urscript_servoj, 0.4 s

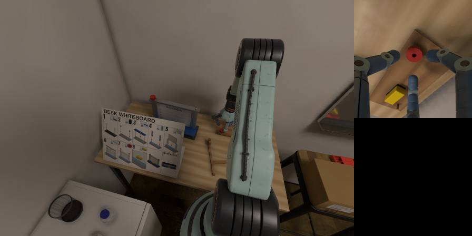R joints 56 51 97 8 30 -11, 281 -440 63, 0 0 -100, 62 -78 0, 47, tips 0 -31 146, 27 16 146, -27 16 147. Torso joints 315. Base. Camera 28 158 805, 50 -44 -75, -66 -75 0
servoj([0.9778, 0.8889, 1.6885, 0.1419, 0.5259, -0.1974])
rq_move(171)
set_thumb([0.000, -0.031, 0.146])
set_index([0.027, 0.016, 0.146])
set_middle([-0.027, 0.016, 0.147])
set_torso([0.315])
set_base([0.000, 0.000, 0.0000])

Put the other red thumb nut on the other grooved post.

servoj([0.9731, 0.9663, 1.6578, 0.1537, 0.4798, -0.2060])
rq_move(178)
set_thumb([0.000, -0.029, 0.146])
set_index([0.026, 0.015, 0.146])
set_middle([-0.026, 0.015, 0.146])
